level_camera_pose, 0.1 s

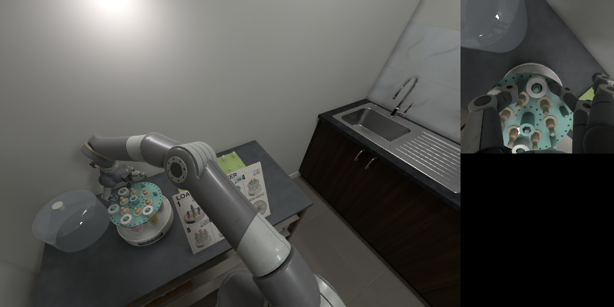R -486 703 476, -16 99 7, 38 0 93, 50, tips 0 -38 176, 30 109 169, 0 35 178, -30 109 169. Base. Camera 906, 0 70 71, 100 0 0
R379676369484599507538500593050t500500500i500500500m500500500r500500500 B500500500

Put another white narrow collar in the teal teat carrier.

R379676369484599507538500593052t500499500i500513490m500501500r500513490
